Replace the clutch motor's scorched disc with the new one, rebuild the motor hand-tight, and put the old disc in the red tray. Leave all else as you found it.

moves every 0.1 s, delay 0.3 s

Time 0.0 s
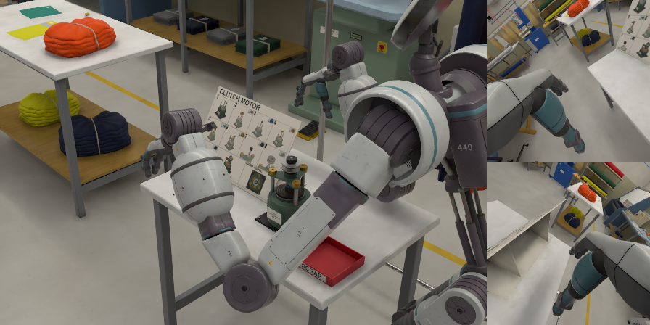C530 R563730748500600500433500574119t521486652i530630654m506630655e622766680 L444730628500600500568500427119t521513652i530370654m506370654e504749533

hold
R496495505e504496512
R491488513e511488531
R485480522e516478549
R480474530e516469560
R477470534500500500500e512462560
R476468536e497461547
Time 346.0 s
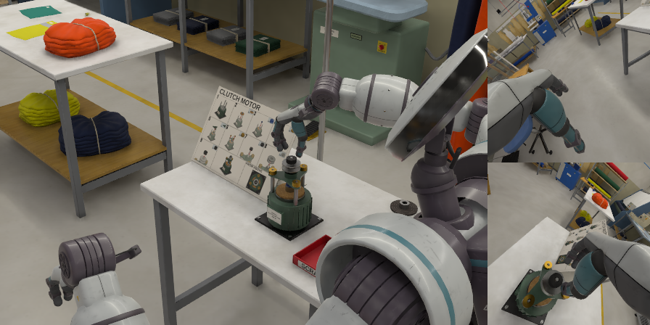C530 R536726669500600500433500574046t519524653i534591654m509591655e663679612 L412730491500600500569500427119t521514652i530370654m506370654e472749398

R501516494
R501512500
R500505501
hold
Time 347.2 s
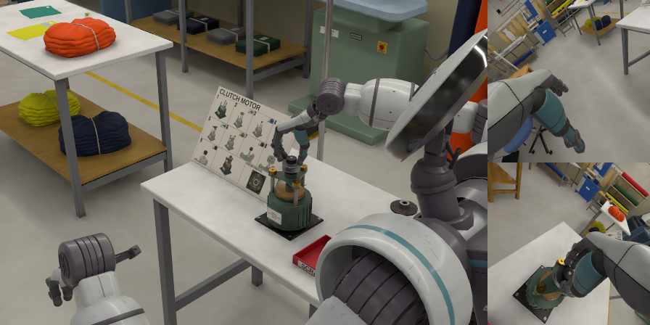C530 R536730662501600500415500553039t521529653i534588655m509588655e666679610 L412730491500600500569500427119t521514652i530370654m506370654e472749398

R499499501499461500500t500499500i500493500
R499500501499459500500t500506498i499495498m499497499e463521506
R499500501499456500500t500507498e453526505
R500501501499451499500t500509498i499495498m500496499
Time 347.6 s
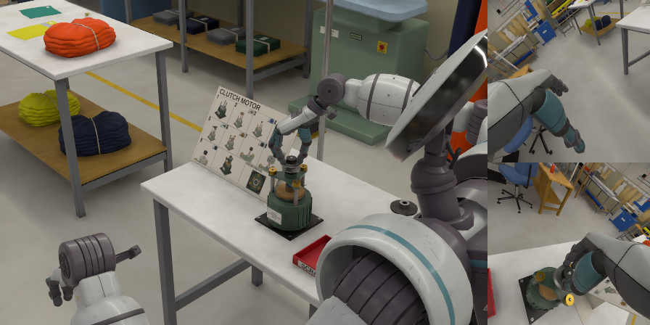C530 R536730662500600501400500506033t522533654i534583655m509589654e662680612 L412730491500600500569500427119t521514652i530370654m506370654e472749398

R499499501499453499500t499509498i499493498
R498499501499471499500t499509498m500497499
Rt500510498i498491498m500498500
Rt500511497m500498500
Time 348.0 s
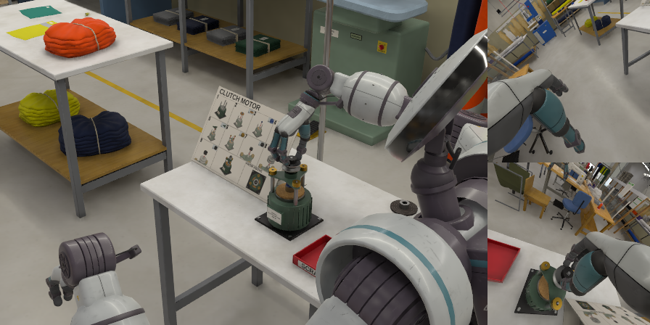C530 R536730662499600501416500445029t523535653i534583655m509586654e644688614 L412730492500600500569500427119t521514652i530370654m506370654e472749398

Rt500512497i498490498
R500500499t501513497i499489497m500498499
R499500499500505499500i499488497
R499500499501520499500t502514497i498488497m500498500
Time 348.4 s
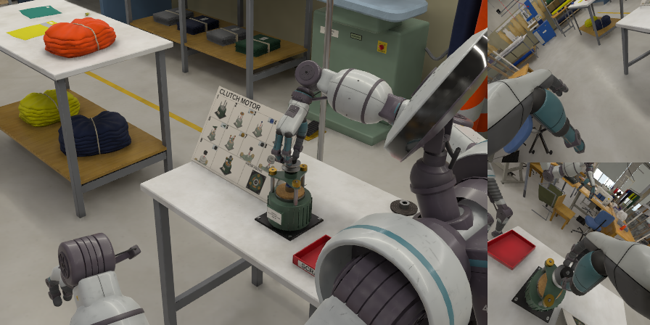C530 R536730662499600500433499426028t522535653i534584655m509583653e635688615 L412730492500600500569500427119t521514652i530370654m506370654e472749398

R500500499501534500500t502516496i498488497m500498500e542501495
R501501499501541500500t503518496i498488497
R501501498501542500500t505518495m500498499
R499501498501543501500t506519495i497485496m500497499
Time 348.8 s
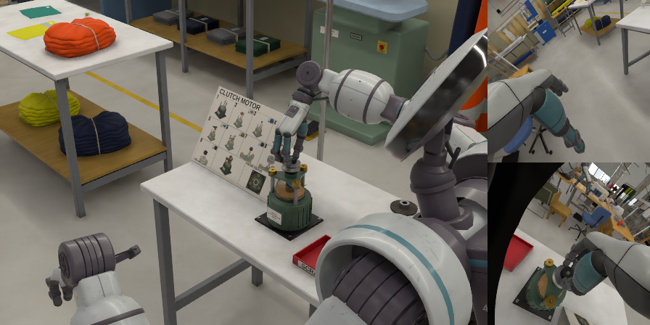C530 R536731662501600500424500435026t521535653i535582655m509581652e638689615 L411730492500600500569499427119t521514652i530370654m506370654e472749398

R499501499501542501500t506519495i497484496
R499501499501541501500t507520494i497483495e529490494
R499501499501539501500t507521494m500498499
R498501498501539500500t507523493i497483495m500497499e510508495
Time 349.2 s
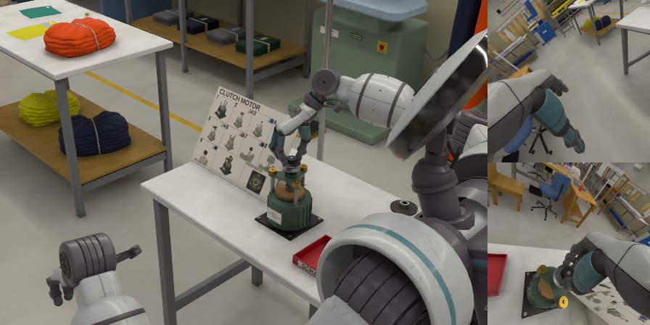C530 R536730662501600500401501489024t519537653i535583655m509579652e656688612 L412730492500600500569500427119t521514652i530370654m506370654e472749398

R498501499501540500500e500521496
R498501499501541500500t508524492i496481494
R498501499501542499500
R497500500501543499500t508526492i496480494m499496499
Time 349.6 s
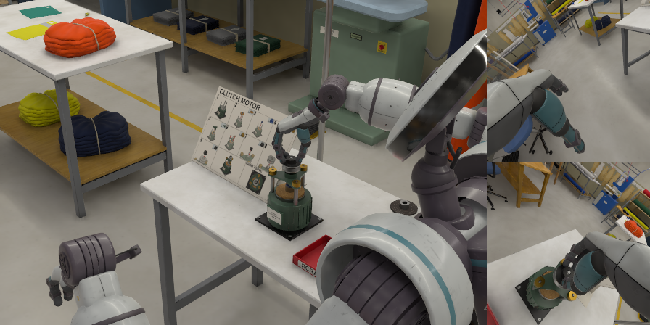C530 R536730662500600499410501544023t520537653i535583656m509578652e665686609 L412730491500600500569500427119t521514652i530370654m506370654e472749398

R497500500502541499500
R497500500502527499500t508528491i496479493m500496498
hold
R498500501500503499500t511529490i496479493m500494498
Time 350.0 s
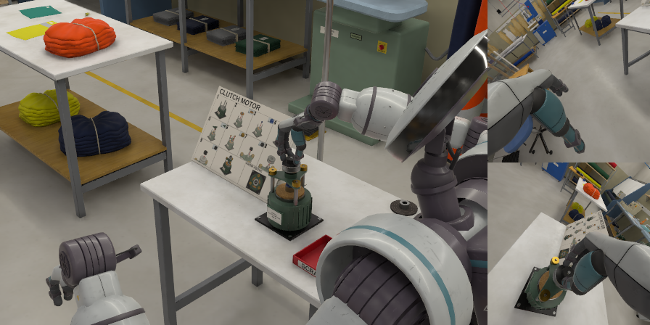C530 R536730662499600499450501587023t520537653i535583656m509578652e661692610 L412730491500600500569500427119t521514652i530370654m506370654e472749398

Rt512530490i496478493
Rt512531489
R498500500500502499500t512532488i496477492m500493497
R498500500500512499500
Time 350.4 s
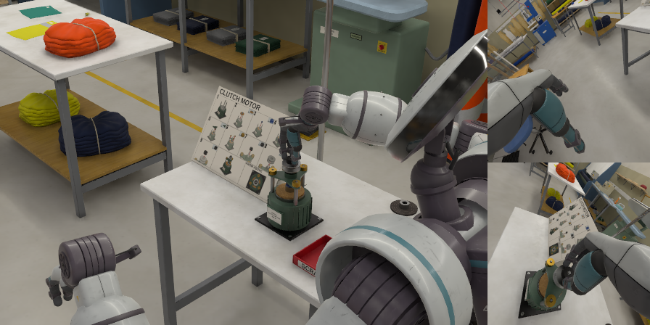C530 R536730661499600500472500596023t518537653i534583656m509578652e656694610 L412730491500600500569500427119t521514652i530370654m506370654e472749398

R498500501500524499500t512533487i496475491
R498500501500531499500
R498500500500532499500e466505504
R497499500500522499500
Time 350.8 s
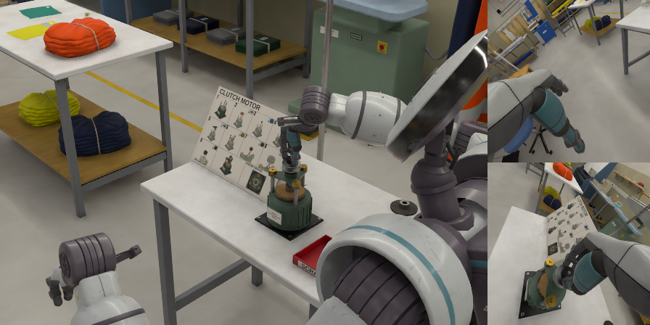C530 R536730661500600500479500598022t519537653i534583656m509577652e654695611 L412730492500600500569500427119t521514652i530370654m506370654e472749398

R497499501500510499500t515533487
hold
hold
Rt517533488i496474491
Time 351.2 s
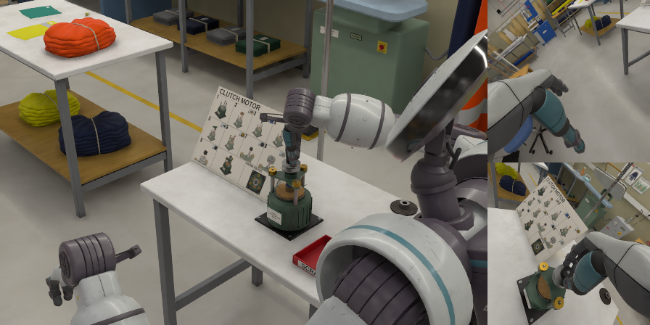C530 R537731661500600500517500599022t517538652i534583656m509577652e644697612 L412730492500600500569500427119t521514652i530370654m506370654e472749398

R497499501499502500500
R497499501499510500500
R497499501500519500500t518533487
R495499501500523500500
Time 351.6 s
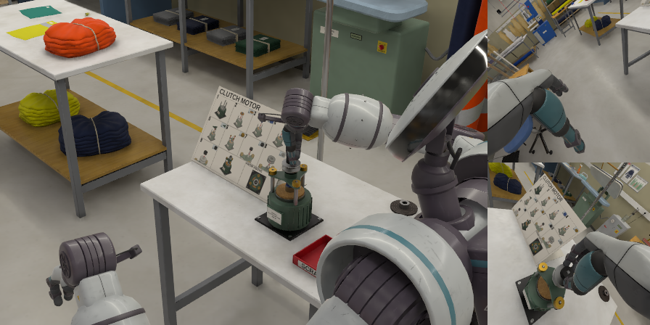C530 R537731661500600501519499598022t517538652i534583656m509577652e643697612 L412730491500600500569500427119t521514652i530370654m506370654e472749398

R494499502500523500500t518533487m500499500e472499502
R494499502500516500500t508532488i498477493m500497499e480494503
R495499503
R495499503499503500500
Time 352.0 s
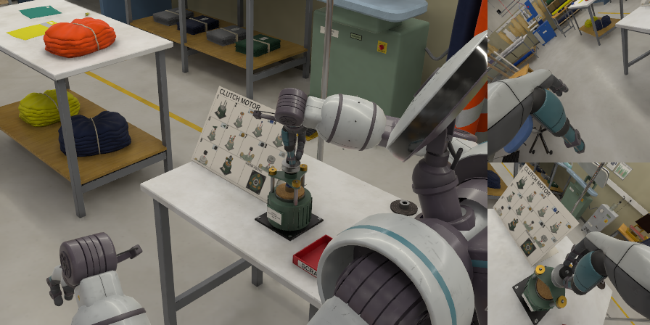C530 R538731661500600500539500592019t517539652i534583656m508573650e637699612 L412730491500600500569500427119t521514652i530370654m506370654e472749398

hold
hold
R496499503499499501500t510524492i496482494m500497498
Rt504509498i498493499m500499500
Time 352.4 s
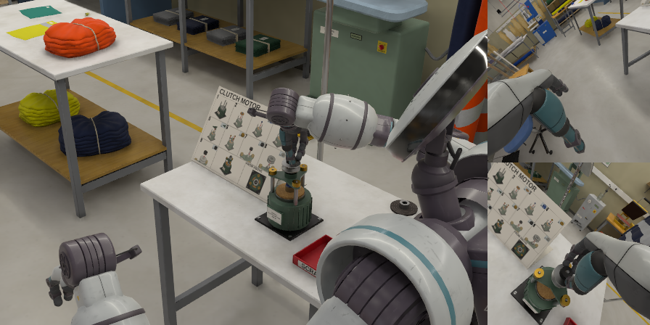C530 R537731661500600501551499586017t513541651i536583656m509573651e633698612 L412730491500600500569500427119t521514652i530370654m506370654e472749398

Rt500499500i500501500m500501500
R496498502
R496491502500501500500t501500500i501502500m500501500e497490503
R497484502t501500500m500501500e499481505
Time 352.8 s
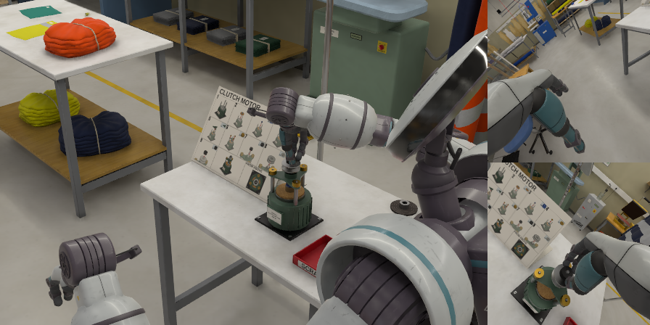C530 R537731661500600500551500586018t513540652i535583656m508574650e633698612 L412730491500600500569500427119t521514652i530370654m506370654e472749398

R498478502t502499500i500503500m500502500e500476506
R499479500t503493500i499505499m501506500e501477506
R500486500t505489501i499506499m501512502e502485504
Rt506489501i499506499m500514503
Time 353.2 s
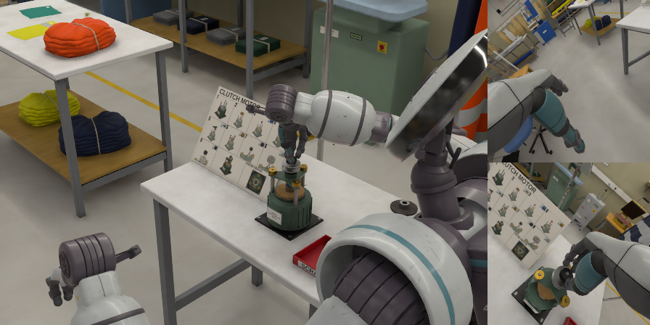C530 R536728662500600500552500585022t512538652i536584656m508577652e632694614 L412730492500600500569500427119t521514652i530370654m506370654e472749398

Rt505493501i499503499m500509502
hold
Rt502498501m500500501
hold
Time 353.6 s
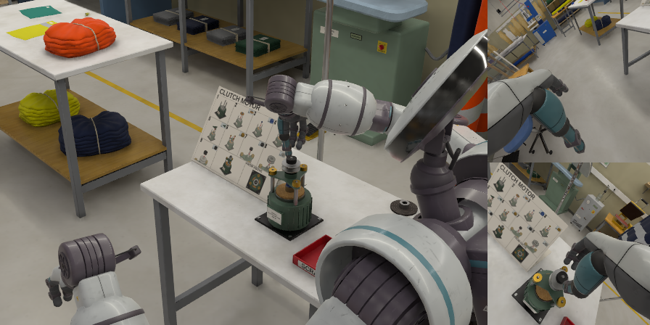C530 R536722661500600500552500585040t517529652i535591655m509588653e632688615 L412730491500600500569500427119t521514652i530370654m506370654e472749398

Rt501498500i499502501m500499500
Rt500491501i497511502m499488493
Rt500478502i494524502m498469472
Rt501470500i492529499m499468455
Rt501472497i491525496m502478452
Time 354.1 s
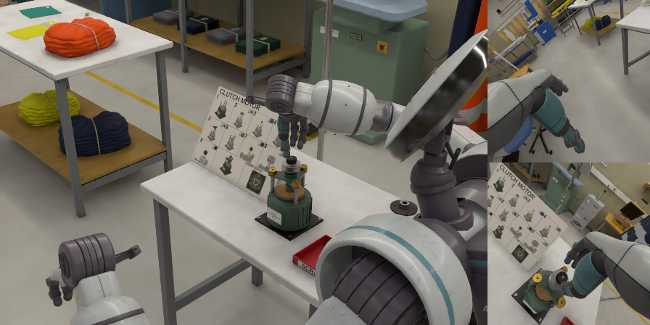C530 R536722662500600500552500585047t521524654i534592655m509591655e632688615 L412730491500600500569500427119t521514652i530370654m506370654e472749398

Rm502492471
Rt500492498m500499486
Rt500497499m500500494
hold
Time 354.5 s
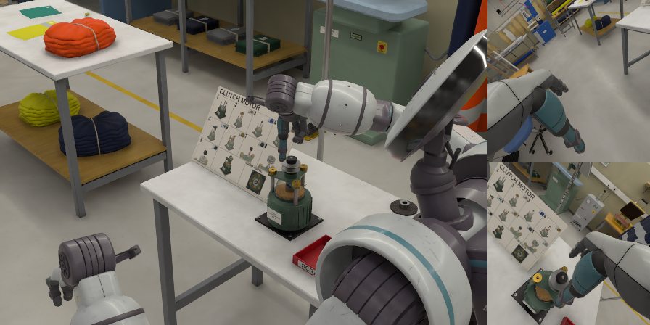C530 R536722662500600500552500585075t521494654i525624655m508556609e632688615 L412730492500600500569500427119t521514652i530370654m506370654e472749398

Rm500500498
hold
Rt500503501i499496501
R508500501500498501500t500506502i499490502
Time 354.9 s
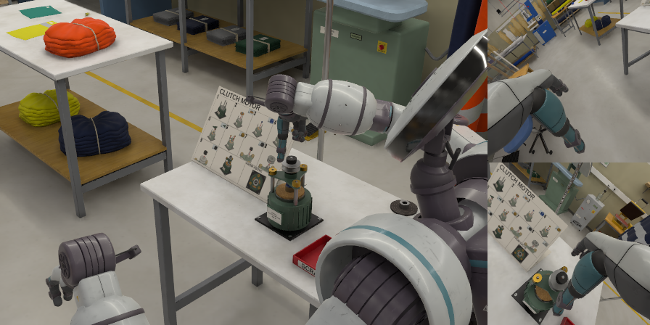C530 R536722662500600500552500585085t521486652i522629653m508554594e632688615 L412730492500600500569500427119t521514652i530370654m506370654e472749398

R520500503500495501500t500509501i500488501
R538500507501491502500t500510500i500488500
R553501509501487503500t500510500i500490500
R563502511501485504500t500510500i500490500e581485485
R565501511501485505500t500510500i500490500
